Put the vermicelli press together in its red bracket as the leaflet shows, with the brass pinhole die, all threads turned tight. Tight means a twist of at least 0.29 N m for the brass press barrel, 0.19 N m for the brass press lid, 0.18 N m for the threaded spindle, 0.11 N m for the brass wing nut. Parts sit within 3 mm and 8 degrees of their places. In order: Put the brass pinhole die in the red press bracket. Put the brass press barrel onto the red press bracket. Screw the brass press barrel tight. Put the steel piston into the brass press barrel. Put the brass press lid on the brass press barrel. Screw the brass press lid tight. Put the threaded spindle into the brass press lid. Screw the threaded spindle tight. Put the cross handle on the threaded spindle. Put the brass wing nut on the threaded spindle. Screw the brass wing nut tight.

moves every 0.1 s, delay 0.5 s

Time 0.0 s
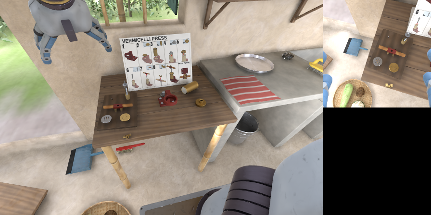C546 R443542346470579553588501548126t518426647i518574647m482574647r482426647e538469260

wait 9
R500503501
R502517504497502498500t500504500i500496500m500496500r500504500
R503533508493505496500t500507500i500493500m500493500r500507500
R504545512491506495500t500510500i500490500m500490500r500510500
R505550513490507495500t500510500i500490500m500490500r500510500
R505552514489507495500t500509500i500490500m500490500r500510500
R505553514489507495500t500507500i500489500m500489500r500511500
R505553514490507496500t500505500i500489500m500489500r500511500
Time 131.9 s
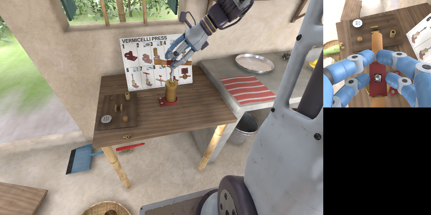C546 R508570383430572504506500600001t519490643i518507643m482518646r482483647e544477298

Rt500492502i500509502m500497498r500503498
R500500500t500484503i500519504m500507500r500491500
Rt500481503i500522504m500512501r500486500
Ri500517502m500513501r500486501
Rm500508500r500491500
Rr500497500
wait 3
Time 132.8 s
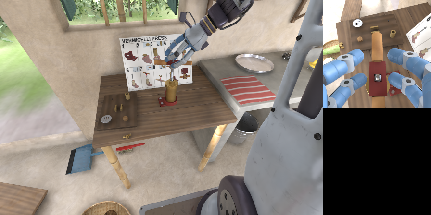C546 R508570383430572504506500600036t519473646i518525647m482526647r482474646e544477298

R499495500
R497484498500501499500
R490477491500504497500
R476478478499509492500
R463485467498514487500
R457493462497517485500
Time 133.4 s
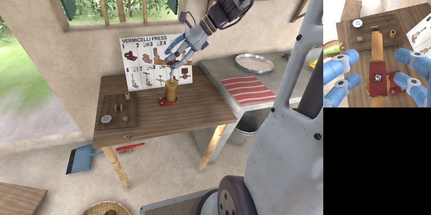C546 R508570383430572504506500600046t519469647i518531647m482531646r482469647e544477298

R458504463495518485500
R463518467494519485500
R468530472493519485500
R471540476492519485500
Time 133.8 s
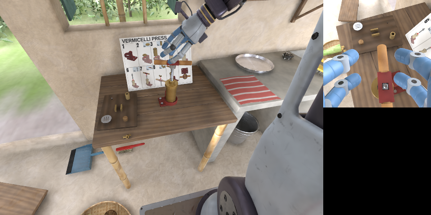C546 R503562379435576508513500599046t519469647i518531647m482531646r482469647e541473288

R474547480491519486500
R478551483491518487500
R480552485490518488500
R481553485489518489500
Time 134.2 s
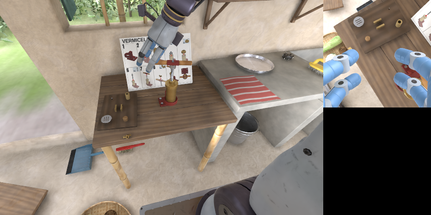C546 R486564364458589517538500592046t519469647i518531647m482531646r482469647e537470269

R482554486489517490500
R482554486488517491500
R481554486488517492500
R482554486487517492500
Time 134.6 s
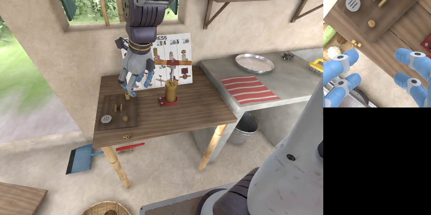C546 R475584354484598513562500578046t519469647i518531647m482531646r482469647e528471278

R483551487487516493500
R486543489489513495500
R491529492493509497500
R496514497497505499500
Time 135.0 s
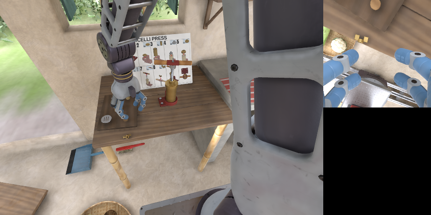C546 R467608348501600499580500560046t519469647i518531647m482531646r482469647e511480295

hold
hold
hold
R502512497500498501500
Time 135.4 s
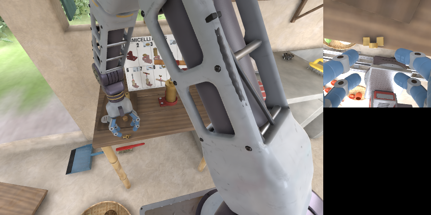C546 R461629341510597479592499540046t519469647i518531647m482531646r482469647e494494310

R504523494499496501500
R503518495
hold
R500500500
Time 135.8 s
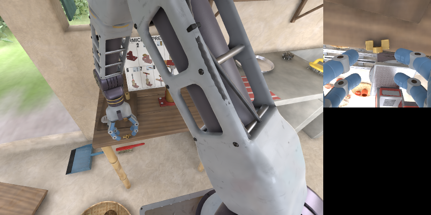C546 R459633340510597476593499535046t519469647i518531647m482531646r482469647e492496312

hold
hold
R501502500501500500500
R501504500
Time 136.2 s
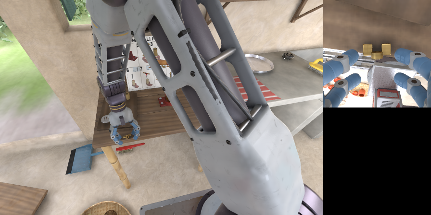C546 R461639339510596475592501539046t519469647i518531647m482531646r482469647e490499314

R501505499
R500505499
R500500500
hold
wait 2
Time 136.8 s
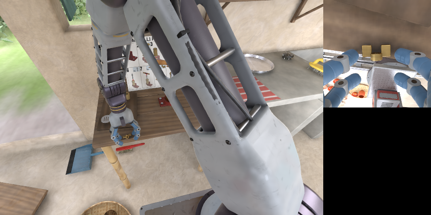C546 R461640339510597476592500539046t519469647i518531647m482531646r482469647e490500315

hold
hold
R500500499t500502500i500498500m500499500r500502500
R500501499500499499500t500505500i500495500m500496500r500505500
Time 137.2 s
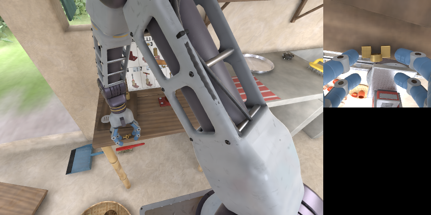C546 R461640339510597477592500539046t519469647i518531646m482531646r482469647e490500315

Rt500505500
Rt500505500i500495500m500496500r500505500
Rt500504500i500496500m500496500r500504500
R500500500i500496500m500496500
R500498500t500504499i500495499m500496499r500504499
R500494500t500506498i500492498m500494498r500507498
R500487500t500504498i500495498m500497499r500504498
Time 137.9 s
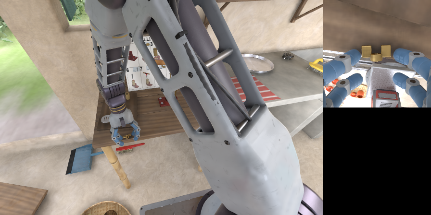C546 R461640338511597477592499540040t519472647i518528646m482529646r482472647e489500314

R500482500t500504499i500494499m500498500r500503500
R500487500
hold
hold
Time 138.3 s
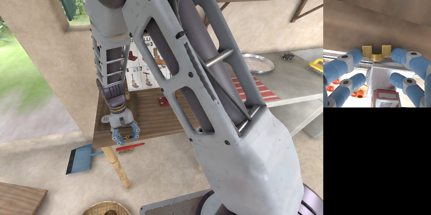C546 R461640338511597477592499540035t519475647i518526647m482524646r482476646e489500314

hold
Rm500504501r500497500
Rr500496501
Rm500504501r500496501
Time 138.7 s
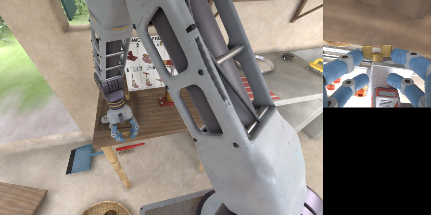C546 R461634338511597477592499540034t519475646i518526646m482521645r482481645e492496312

Rm500504501r500496501
Rm500504501r500496501
Rm500504501
Rm500504500r500497500
hold
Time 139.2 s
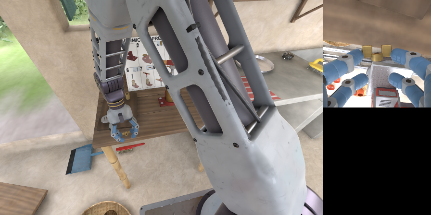C546 R461634338511597477592499540034t519475647i518526647m482524646r482478646e492496312

hold
hold
R506482505496498506500
R512463511491495512500
R517451514490492518500
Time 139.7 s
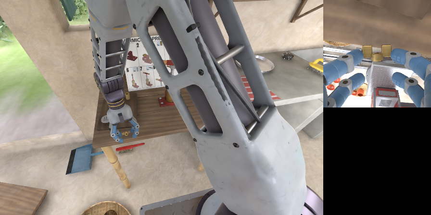C546 R461634338511597477592499540034t519475647i518526647m482528647r482474647e492496312

R518448516491491522500
R519444516493491526500
R519445516495491529500
R520445515498491531500
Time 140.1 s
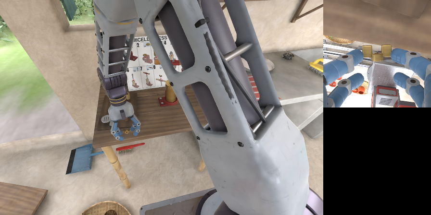C546 R463629340505596473591507541034t519475647i518526647m482530647r482473647e494495312

R519445515502491532500
R519445515507491534500
R519446515510492535500
R521449515513493536500
